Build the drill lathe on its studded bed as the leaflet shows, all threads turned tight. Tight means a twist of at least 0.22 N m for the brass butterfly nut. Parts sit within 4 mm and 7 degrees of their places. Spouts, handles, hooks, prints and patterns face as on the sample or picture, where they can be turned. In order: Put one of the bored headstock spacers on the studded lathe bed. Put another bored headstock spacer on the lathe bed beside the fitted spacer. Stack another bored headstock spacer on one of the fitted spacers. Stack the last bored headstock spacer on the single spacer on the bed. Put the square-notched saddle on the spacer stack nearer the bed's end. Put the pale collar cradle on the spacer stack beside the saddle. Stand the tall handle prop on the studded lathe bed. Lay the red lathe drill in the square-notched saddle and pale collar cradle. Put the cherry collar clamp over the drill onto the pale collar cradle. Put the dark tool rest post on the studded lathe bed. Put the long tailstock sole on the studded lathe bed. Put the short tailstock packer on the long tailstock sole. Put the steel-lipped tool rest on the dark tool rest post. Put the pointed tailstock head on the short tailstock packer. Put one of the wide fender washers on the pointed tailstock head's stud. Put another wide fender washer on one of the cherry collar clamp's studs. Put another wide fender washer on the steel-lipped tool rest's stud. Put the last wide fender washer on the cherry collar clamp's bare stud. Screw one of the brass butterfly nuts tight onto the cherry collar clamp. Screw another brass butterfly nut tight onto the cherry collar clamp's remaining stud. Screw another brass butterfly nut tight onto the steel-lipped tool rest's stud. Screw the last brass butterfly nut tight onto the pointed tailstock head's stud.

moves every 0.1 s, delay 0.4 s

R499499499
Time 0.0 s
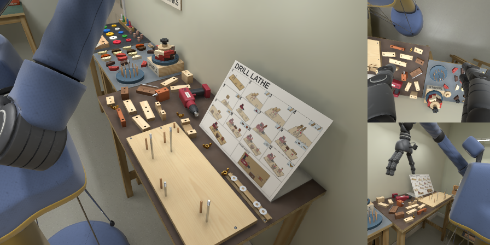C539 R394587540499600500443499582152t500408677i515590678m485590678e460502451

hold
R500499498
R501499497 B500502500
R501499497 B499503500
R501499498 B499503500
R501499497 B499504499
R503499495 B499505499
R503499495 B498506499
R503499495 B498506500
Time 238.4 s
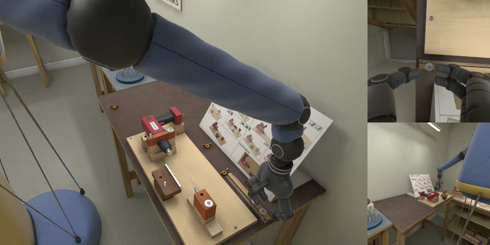C539 R565677366500600500451500587025t500475659i515523660m485523660e472530346

hold
hold
hold
R498500500
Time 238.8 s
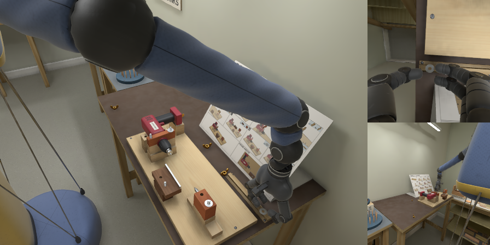C539 R565678366501600500451500587025t500475659i515523660m485523660e473531347

R498502500
R498505501
R498507501500501500500
R498508501
R498506501
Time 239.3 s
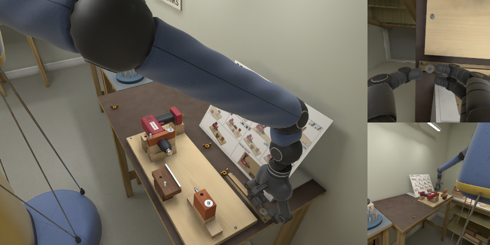C539 R565679366501600500451500587025t500475659i515523660m485523660e473531347

hold
R498501501
Rt500504501i500496500m500496500
Rt500505501i500495500m500495500
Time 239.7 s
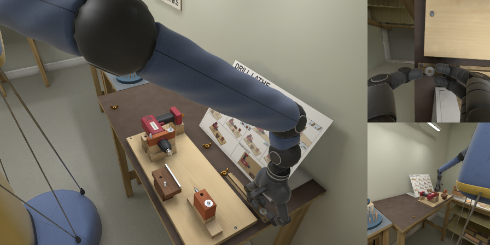C539 R565683366501600500452500588025t500476658i515523660m485523660e473534348

Ri500495500m500495500
Rt500503501i500495500m500495500
Rt500502501i500496500m500496500
Rt500502501
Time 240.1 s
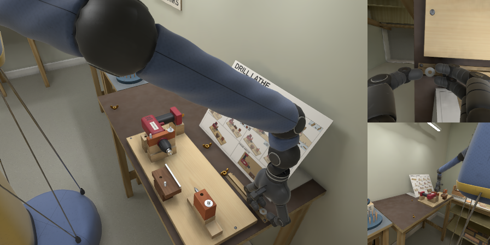C539 R565683366501600500452501588022t500477658i515521660m485521660e473534349

Rt500503501m500498500
Rt500500501m500499500
Rt500500501i500498499m500498499
Rt500501500i500497499m500497499
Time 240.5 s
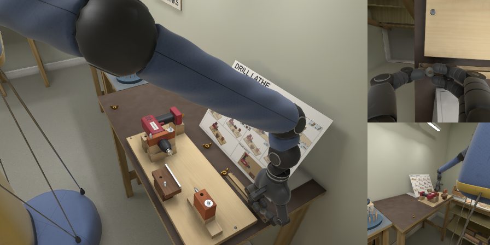C539 R565683366501600499452501588012t500481658i515516660m485516660e473534349

hold
Ri500497499
hold
hold
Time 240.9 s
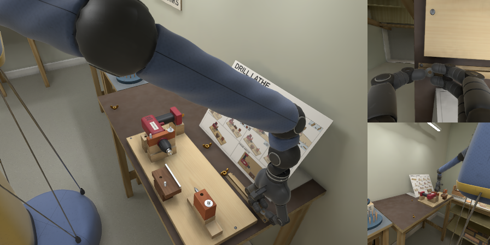C539 R565683366501600500452501588009t500482657i515514660m485514660e473534349

R497496501t500502499m500498499
R497491501
R497480501t500503499e501491500
R494469501i500498499
R483462503
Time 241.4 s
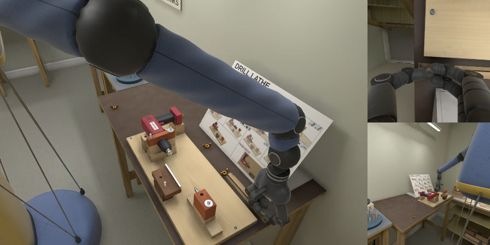C539 R565683366501600500452501588009t500482658i515513660m485513660e473534349

R470463505
R460465508t500502499
R453468509
R450470510i500498500m500498500
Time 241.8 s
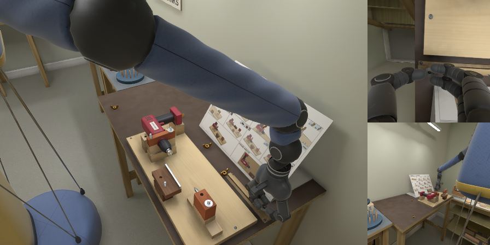C539 R564674366501600500452501588008t500482658i515513660m485513660e470526341

R449471511
R447475511
R445479512
R444486512t500501500e477497476
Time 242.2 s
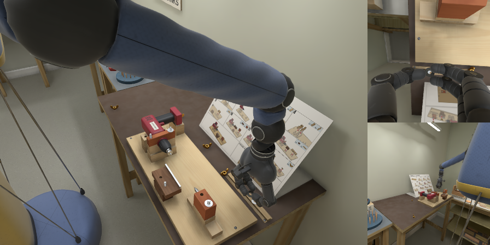C539 R544659370502600500452501588008t500482658i515513660m485513660e459519324

R443492512i500499500m500499500e479498479
R442497511e480500481
R443500511t500501500
R447504511501499501500
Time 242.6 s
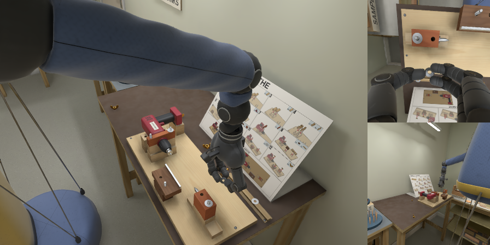C539 R523651375502600500452501588008t500482658i515512660m485513660e447516311

R453508510
R464513507
R475515505
R487515503
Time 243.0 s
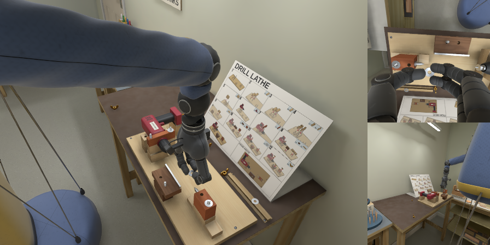C539 R503651379502600500452501588008t500482659i515512660m485513660e439517303

R494513501
R498509501
R498506500
hold
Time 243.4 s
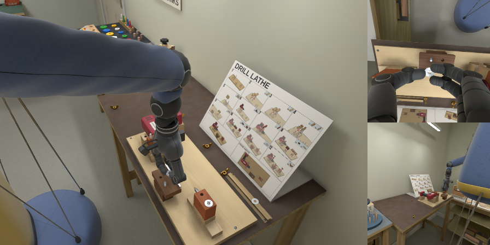C539 R489657381501600500451500587008t500482659i515512660m485513660e438518302

R499500501
hold
hold
R498498500
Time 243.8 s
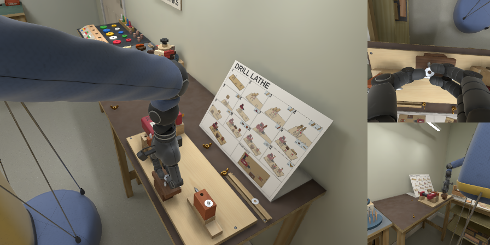C539 R489661381501600500451500587008t500482659i515512660m485513660e439518303

hold
hold
hold
R498499500
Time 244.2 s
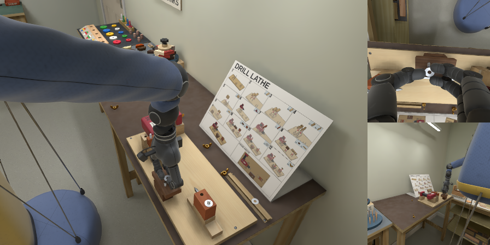C539 R489661381501600500451500587008t500482659i515512660m485513660e439518303

R497500499
R495500497499500500500
R493501496
R494502497
R496502498
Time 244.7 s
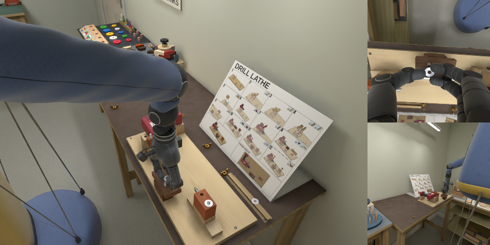C539 R489661381501600500451500587008t500482659i515512660m485513660e438519302

R498503499
R499505500
R499506501
R498505501
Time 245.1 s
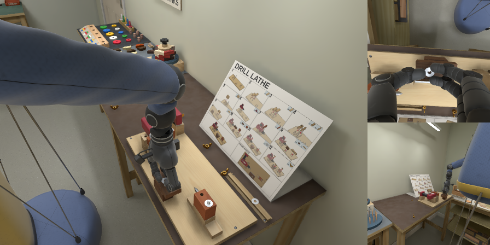C539 R487663380501600500451501587008t500482659i515512660m485513660e438519302

R498505500
R498504500
R498503500
hold
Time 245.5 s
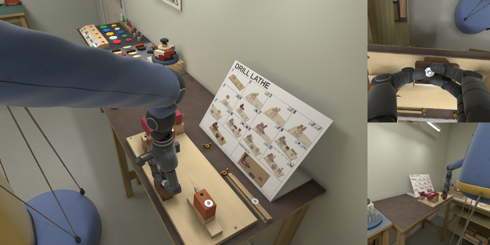C539 R487665380501600499451501587008t500482659i515512660m485513660e439519303

hold
Rt500500499i500500499m500500499
Rt500499500i500502500m500502500
Rt500497500i500506500m500506500
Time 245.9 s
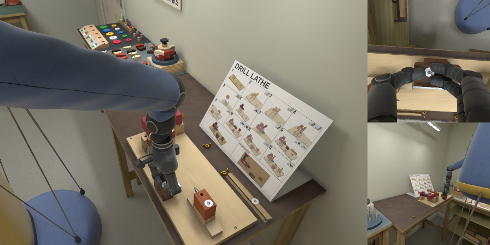C539 R487667379501600500451501587008t500482659i515512660m485513660e439520303

Rt500495500i500509500m500508500
Ri500509500m500508500
Rt500496500m500506500
Rt500499500m500503500
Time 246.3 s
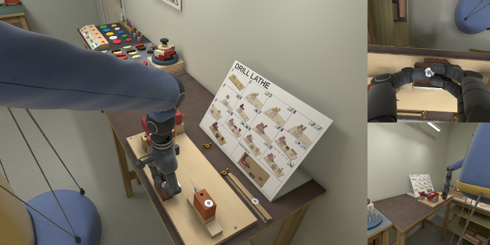C539 R487667379501600500451501587010t500481659i515514660m485514660e439520303

Ri500501500m500501500
hold
hold
hold
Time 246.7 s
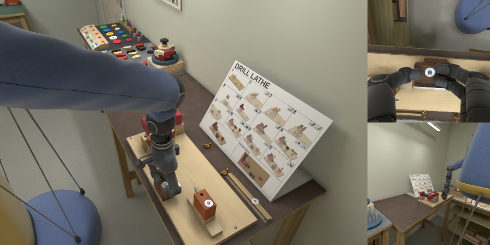C539 R487667379501600500451501587023t500477658i515522660m485522660e439520303

R499495501
R499490501t500499500i500501500m500501500
R500481500
R503474500
R514473500
R527478499
R541486498e517496513
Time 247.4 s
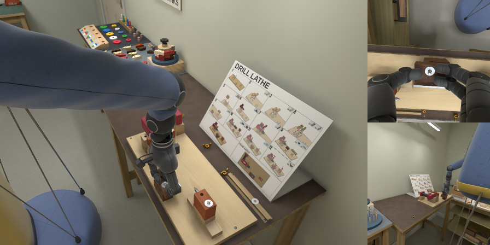C539 R487665380501600500451501587023t500477658i515522660m485522660e438519302

R551493498e524496520
R556496498
R556497497
R554497497
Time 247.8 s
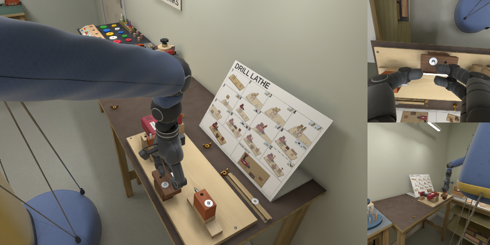C539 R495655379501600500451500587024t500476658i515523660m485523660e440518303

R554497497
R555497497500501499500
R555498497e529500535
R554502497e531503539
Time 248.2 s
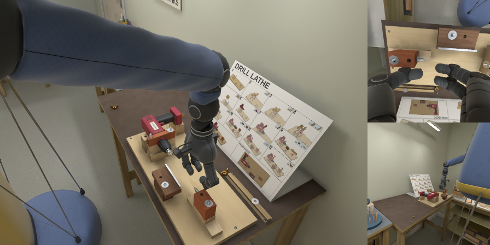C539 R519655378500600500451500587024t500476658i515523660m485523660e450517313

R551508498e530506542
R542522499
R531534499
R518540498
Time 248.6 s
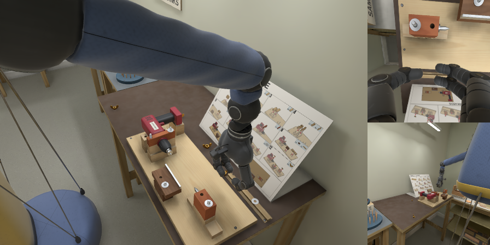C539 R545655376499600501452499588025t500476658i515523660m485523660e462517327

R508537499
R501530499
R498521499
R497512500
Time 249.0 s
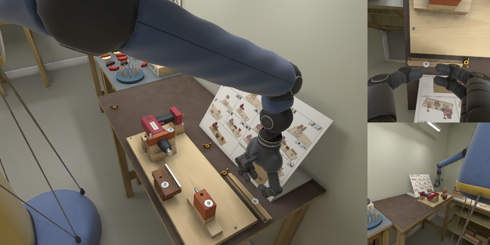C539 R559665376499600500452499588025t500476658i515523660m485523660e471524342

R497504501
hold
R498499500
hold
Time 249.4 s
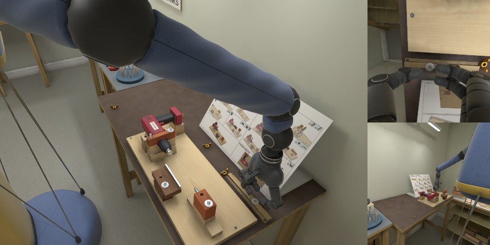C539 R561678375500600500452500588025t500476658i515523660m485523660e473529346

hold
hold
R499499500
R499501500
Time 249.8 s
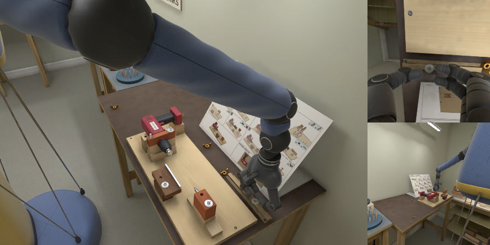C539 R560678375500600500452500588025t500476658i515523660m485523660e473530346

R498505500
R498508500
R498508500
R498506501
R498503501
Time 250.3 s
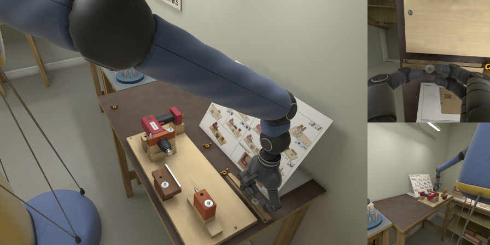C539 R561680375501600500452500588025t500476658i515523660m485523660e473530347

hold
hold
Rt500504501i500497501m500496500
Rt500505501i500496501m500495500
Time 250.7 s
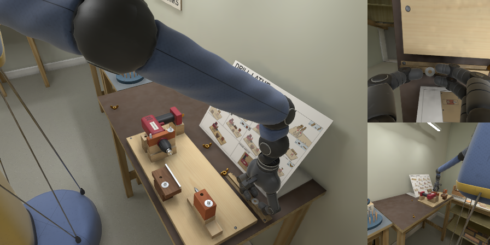C539 R561683375501600500452500588025t500476658i515523659m485523660e473532348

hold
R498501500t500503501i500496501m500495500
Rt500502501i500496501m500496500
Rt500502501i500496501
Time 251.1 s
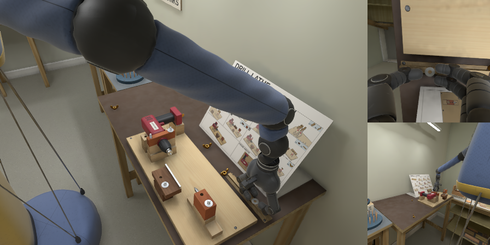C539 R561683375501600500452500588020t500478658i515521659m485520660e473532348

R498501501t500503500m500498500
Rt500499500i500500501m500499500
Rt500501499i500499499m500498499
Ri500498499
